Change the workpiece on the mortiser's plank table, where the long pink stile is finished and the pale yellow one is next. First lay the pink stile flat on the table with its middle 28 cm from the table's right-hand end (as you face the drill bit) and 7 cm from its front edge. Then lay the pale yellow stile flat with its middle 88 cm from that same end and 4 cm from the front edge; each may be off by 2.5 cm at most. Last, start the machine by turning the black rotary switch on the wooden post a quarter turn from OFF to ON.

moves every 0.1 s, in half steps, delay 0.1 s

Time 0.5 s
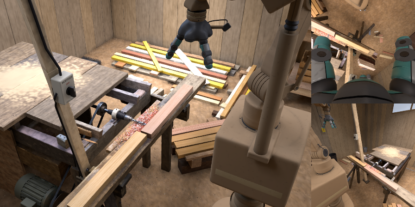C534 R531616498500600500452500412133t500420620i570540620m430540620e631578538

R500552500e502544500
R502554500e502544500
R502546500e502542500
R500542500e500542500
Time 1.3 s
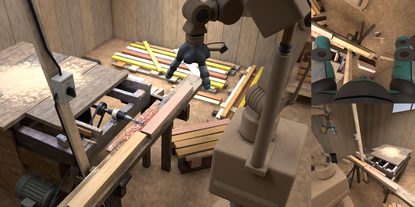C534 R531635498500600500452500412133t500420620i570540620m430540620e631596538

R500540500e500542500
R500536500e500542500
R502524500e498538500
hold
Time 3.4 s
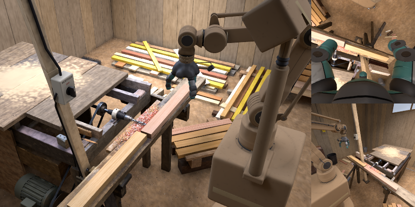C534 R529675545500600499439499421118t500430620i560535620m440535620e634606525

R497564597504512501500
R497564595504510501500
R497564595502510500500
R497566597502510500500
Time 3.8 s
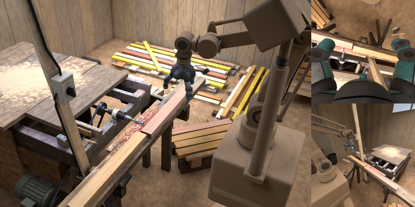C534 R528689564499600500434499425122t500428620i562536620m438536620e622603525

R497566597502510498500
R497564597502510498500
R497564597502510500500
R497564597502510500500
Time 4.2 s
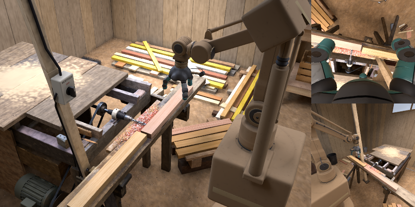C534 R527702584499600500428499430122t500428620i562536619m438536620e606603533

R497564597502510500500
R497564597502510500500
R497566597502510498500
R497566597502512498500
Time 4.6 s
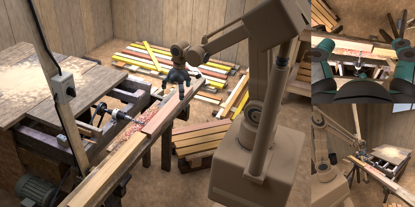C534 R526716604499600500424499435122t500428620i562536619m438536619e591606548

R497566595502510500500
R498568591502510500500
R498570589502510500500
R498572589502510500500
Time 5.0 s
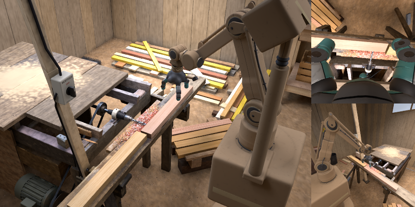C534 R525730623499600501419500441122t500428620i562536619m438536619e580615565

R498574587502510500500
R499576583500508500500
R498578579500506500500
R499572569
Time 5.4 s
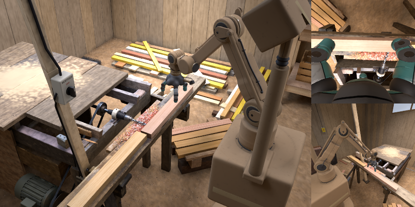C534 R524746641499600500416499446122t500428620i562536619m438536619e572629581

R499564559
R499552544
R499540534
R501522518
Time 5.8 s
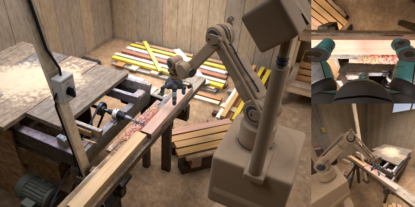C534 R524759653499600501415499447122t500428620i562536619m438536619e569639590

R501506506
hold
hold
hold
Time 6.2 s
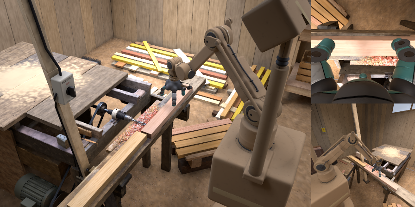C534 R524761654499600501415499447122t500428620i562536619m438536619e569640591

hold
R500514500
R498532500
R498546500498502498500
R498552498
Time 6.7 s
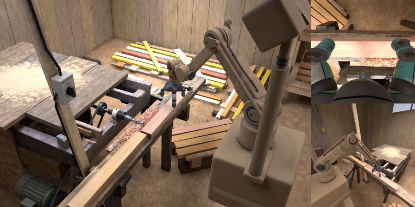C534 R524765654499600501415499447123t500428620i562536619m438536619e567644593

R498556498
R500556498t500502500i498499500m502499500
R500550500t500505500i495497500m505497500
R500542500t500508500i492496500m507496500
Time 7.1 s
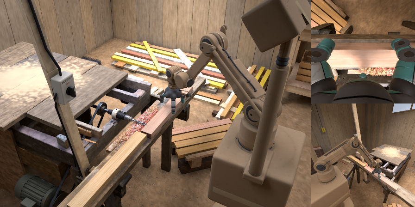C534 R523777654500600500415500448120t500429620i561535619m439535620e564653596

R500534500t500510500i491495500m509495500
R500524500t500511500i490494500m510494500
R500512500t500512500i490494500m510494500
Rt500512500i490494500m499500500
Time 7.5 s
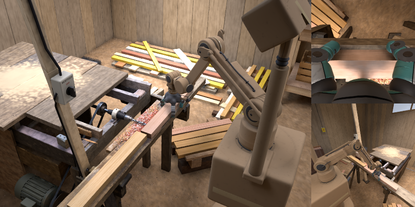C534 R523783654500600500415500448099t500441620i551529619m447531619e563657598

R502500498t500512500i490494500
Rt500505500i496497500
Rt500505500i496498500
Rt500505500i496498500
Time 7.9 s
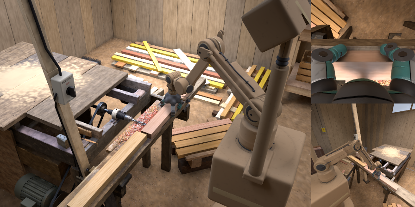C534 R523784654500600500415500448085t500452620i542524620m445532619e563657598

Rt500505500i496498500
Rt500501500i496497500
Rt500499500i496497500
Ri496497500
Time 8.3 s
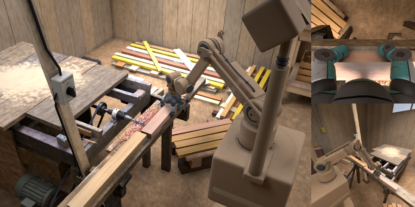C534 R523784654500600500415500448080t500455620i537522620m445532619e563657598

Ri495497500
hold
Ri495497499
Ri494497499
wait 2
Rt500501499i498499499m502499500
Rt500510497i487493495m514492500
Rt500518493i477487487m526485496
R500498500t500522491i471483481m534480492
